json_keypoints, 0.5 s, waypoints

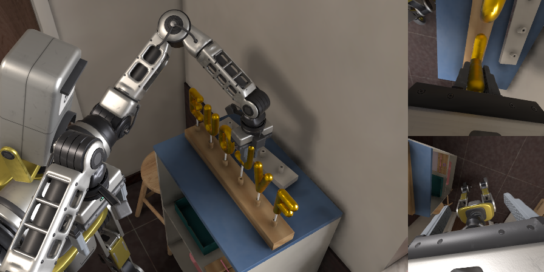R 271 -69 452, 0 0 -100, 0 -100 0, 110. L 379 421 209, 0 0 -100, 53 85 0, 26. Base. Camera 643 -347 1144, -33 60 -73, 88 47 0
{"right": {"points": [270.8, -68.7, 571.5, 270.7, -3.6, 451.5, 270.7, -133.6, 451.5]}, "left": {"points": [379.2, 420.9, 329.3, 390.8, 440.9, 209.3, 366.7, 401.7, 209.3]}, "base": [0.0, 0.0, 0.000]}

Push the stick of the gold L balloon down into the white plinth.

{"left": {"points": [382.2, 436.0, 470.7, 388.5, 443.7, 350.7, 374.8, 428.8, 350.8]}, "base": [-0.1, 0.0, 0.000]}
